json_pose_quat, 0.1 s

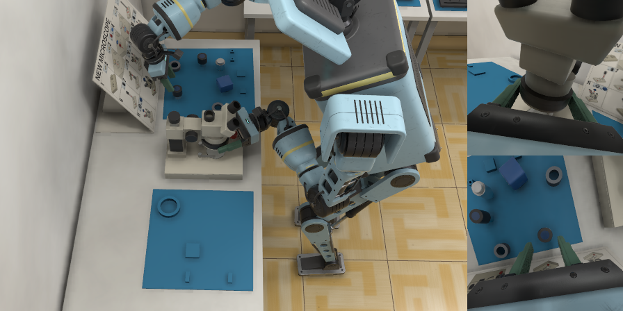R 581 -189 84, -31 0 -95, 1 100 0, 49. L 426 54 110, 91 41 -5, 42 -91 1, 85. Base. Camera 370 1084 1585, 0 -55 -84, -100 -1 1
{"right": {"position": [0.581, -0.189, 0.084], "rotation": [0.155, -0.004, -0.988, -0.002], "gripper": 0.049}, "left": {"position": [0.426, 0.054, 0.110], "rotation": [0.142, -0.706, -0.159, -0.676], "gripper": 0.085}, "base": [0.000, 0.000, 0.000]}

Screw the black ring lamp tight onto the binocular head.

{"left": {"position": [0.424, 0.052, 0.108], "rotation": [0.190, -0.696, -0.218, -0.658], "gripper": 0.081}}
